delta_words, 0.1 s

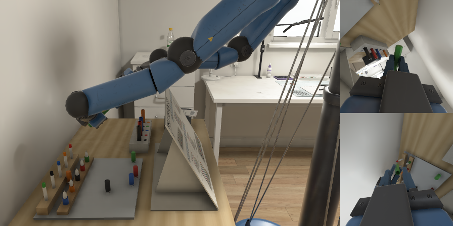R -201 324 981, -75 64 -20, 58 77 27, 34. L -253 372 940, -2 50 86, -72 -61 33, 16. Base. Camera 1345, 0 35 94, 100 -1 0

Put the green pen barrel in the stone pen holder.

R left 12 down 12 near 8 tipaway 0 L left 1 away 3 tipaway 1 ccw 2 tipright 2 close 16 B500500500
